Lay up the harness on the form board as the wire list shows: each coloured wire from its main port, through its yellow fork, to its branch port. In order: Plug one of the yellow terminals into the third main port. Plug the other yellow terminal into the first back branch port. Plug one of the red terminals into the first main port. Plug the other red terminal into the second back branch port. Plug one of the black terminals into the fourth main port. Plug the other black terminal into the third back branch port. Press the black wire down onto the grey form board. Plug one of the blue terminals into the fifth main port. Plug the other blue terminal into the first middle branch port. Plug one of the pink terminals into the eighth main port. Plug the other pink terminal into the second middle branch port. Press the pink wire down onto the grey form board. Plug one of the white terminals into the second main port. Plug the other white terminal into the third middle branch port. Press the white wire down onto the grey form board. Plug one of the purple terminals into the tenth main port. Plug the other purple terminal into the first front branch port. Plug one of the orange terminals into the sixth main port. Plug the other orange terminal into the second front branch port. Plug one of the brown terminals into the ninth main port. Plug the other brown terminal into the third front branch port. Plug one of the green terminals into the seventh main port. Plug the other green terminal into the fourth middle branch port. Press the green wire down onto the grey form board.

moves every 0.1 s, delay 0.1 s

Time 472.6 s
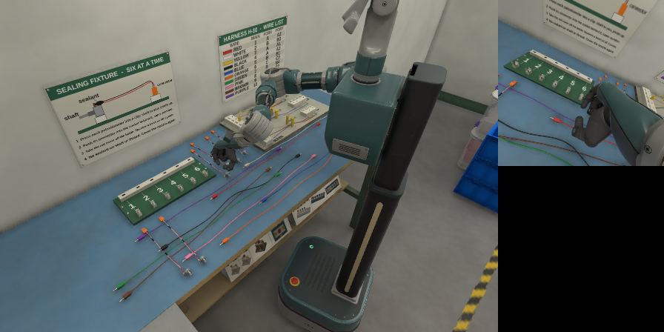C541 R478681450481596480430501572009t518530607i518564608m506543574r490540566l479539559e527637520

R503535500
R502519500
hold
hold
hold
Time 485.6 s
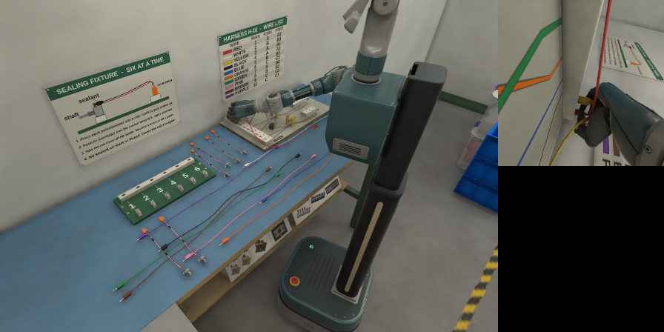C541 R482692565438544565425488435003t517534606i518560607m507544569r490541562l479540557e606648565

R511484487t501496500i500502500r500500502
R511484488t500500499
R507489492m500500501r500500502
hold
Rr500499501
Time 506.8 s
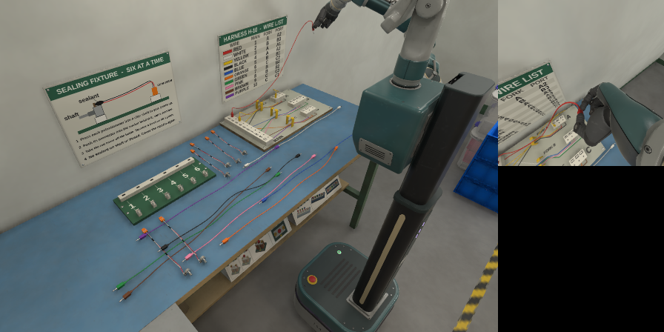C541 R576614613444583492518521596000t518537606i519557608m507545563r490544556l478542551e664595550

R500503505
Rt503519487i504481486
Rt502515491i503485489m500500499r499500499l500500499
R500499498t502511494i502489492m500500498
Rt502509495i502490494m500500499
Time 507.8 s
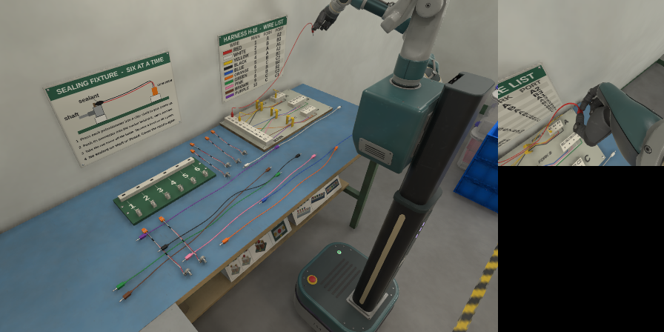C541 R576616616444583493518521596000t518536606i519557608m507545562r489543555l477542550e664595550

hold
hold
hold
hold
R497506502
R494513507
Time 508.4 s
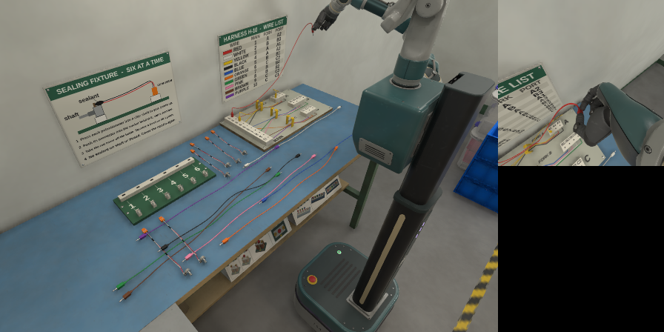C541 R576617617444583493518521596000t518536606i519557608m507545562r489543555l477542551e664595550

R492518510
R493516509
R496510505
hold
hold
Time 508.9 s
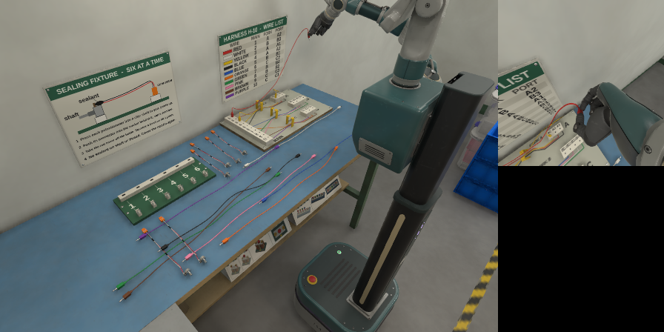C541 R573623621444583493518521596000t518536606i519557608m507545562r489543555l477542551e661597551

hold
hold
hold
hold
hold
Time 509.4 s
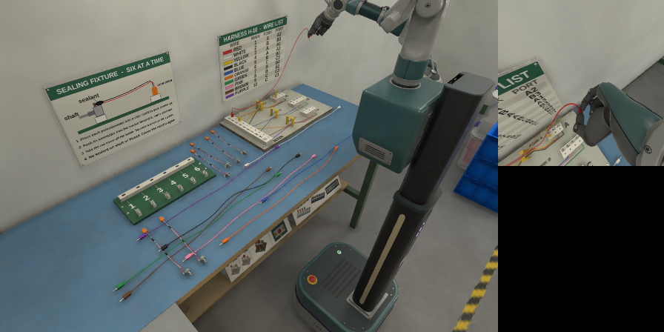C541 R574623621444583493518521596000t518536606i519557608m507545562r489543555l477542551e661597551

hold
R499509499
R498520500
R499528500
R499529500
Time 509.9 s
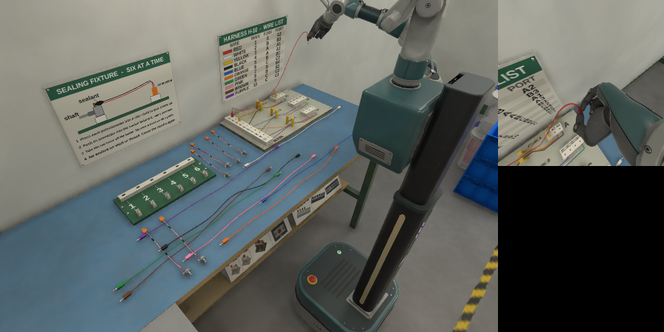C541 R573630622444583493518521596000t518536606i519557608m507545562r489543555l477542551e661599552

R495529504
R489527510e486506505
R479523519e472502507
R474521526
R477533524t501510495i502489493r500500501
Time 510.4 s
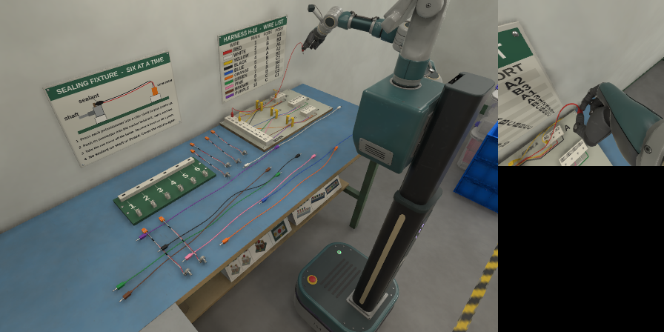C541 R566643629444583493518521596000t518536606i519557608m507545562r489543555l477542551e652602555

R485547519502501502500t501513493i502487491
R492553513509501507500t502515492i502485490
R492547504516500512500t502517490i500484488
R482536480516499512500t504519488i503482486e514518499
R469527457512499509500t504521485i505480484
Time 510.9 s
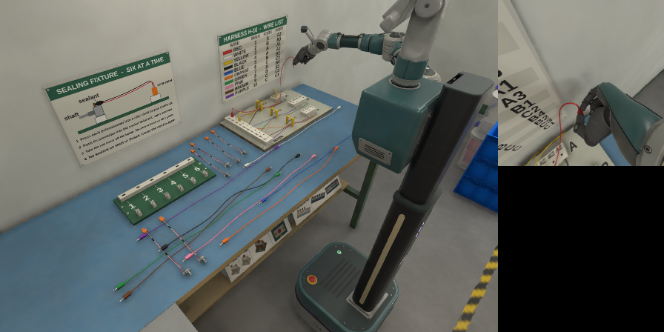C541 R559666634435576506517507598000t518536606i519557608m507545562r489543556l477542551e650613556

R463524447508499506500
R466528451506500504500t502518489i504483488r500500499
R475531465504500503500t501513492i503487491m500500499r500501498l500500499
R484533478t500509495i502491494e487519500
R490531487l501500500e486516500
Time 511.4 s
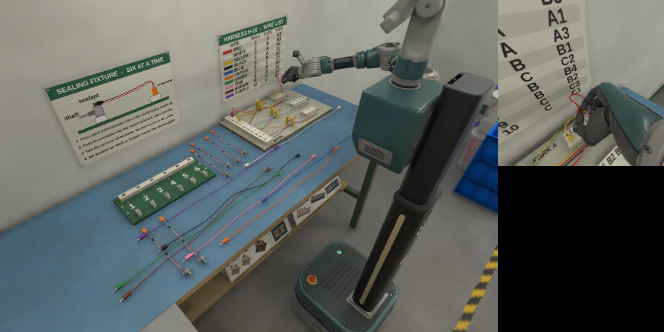C541 R544680615431571513516498599000t519536606i519556607m507545561r490544555l477542550e647623556

R492526490m500500501r500499501e489513499
R495515493
R498505497
hold
hold
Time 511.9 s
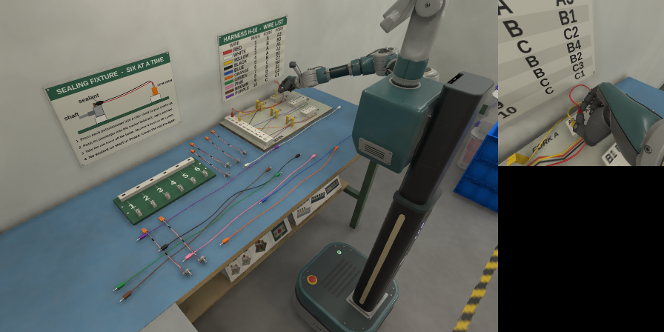C541 R542687613431571513516498599000t519536606i519556607m507545562r490543556l478542551e644627555

hold
hold
R500499499
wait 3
R500505500501500500500
R500510502
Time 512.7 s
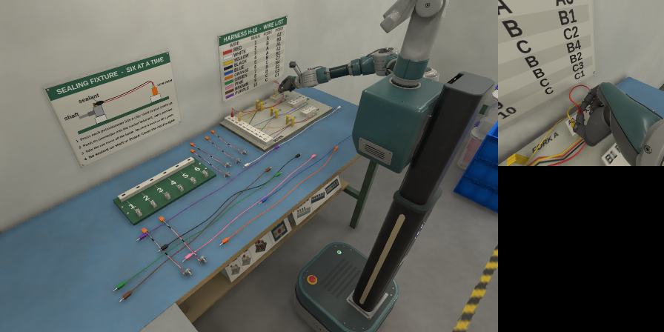C541 R542687613431571513516498599000t519537606i519556607m507545562r490543556l478542551e644627555

R501512501
R501507500
R501504499
Rt501510495i502491495
hold
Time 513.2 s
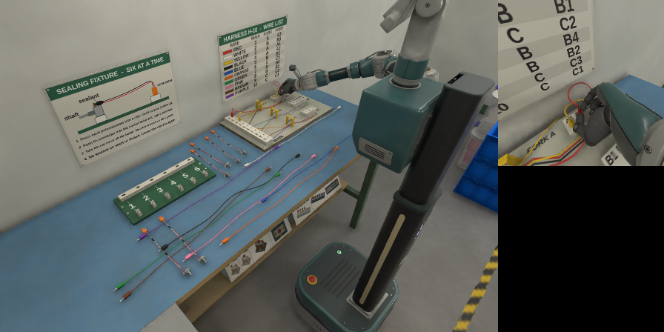C541 R542691614431571514516497599000t519536606i519556607m507545562r490543556l478542551e643629555

Rt500509495
hold
R500501499t501512493i501488493
R500504499501501500500t501515492i501486491
R501506498t502517490i502484490
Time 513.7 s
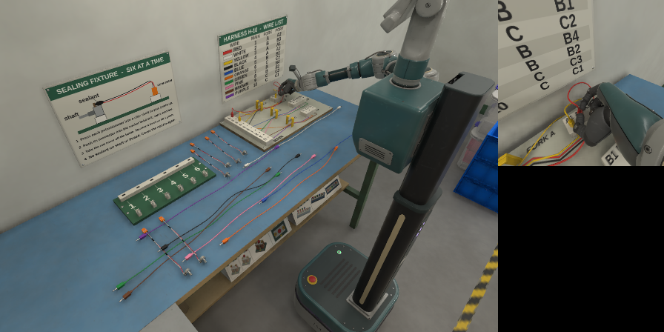C541 R542692614431571514516497599000t518536606i519557607m507545562r490543556l478542551e643630555

R501508498t502519488i504483488
R501509498t503521486i504481486
R500511498
R500511498t502521486
hold
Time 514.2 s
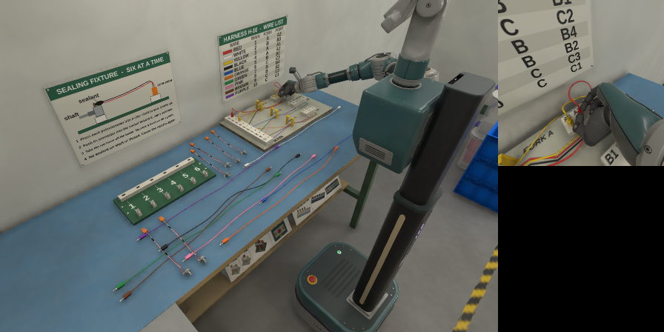C541 R542694614431570515517496598000t520536606i519557607m507545562r490543556l478542551e642632555

hold
R500503498499500499500t500512494i502489494
R500500498t500501500i500499500
Rt500499500i500501500
R501499498t500498500i500502500
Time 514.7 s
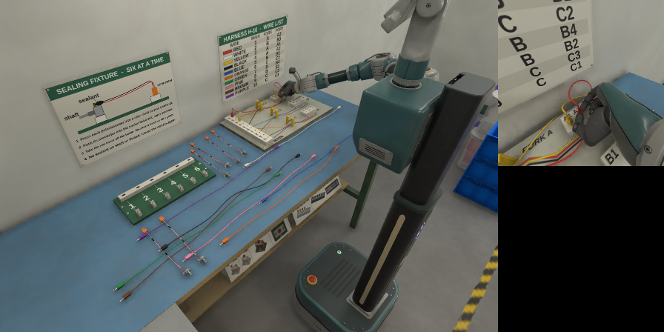C541 R542694614431571514517497598000t520536606i519557607m507545562r490543556l478542551e642631555

R504492498t500497501i500502500e505493501
R509484497t500497501i500503500e512489501
R512478497t500497500e515487501
R512480496t499499499i499503500m500499504r500498504l500498503e515490500
R507487497m500499506r500499504l500499503e509492500
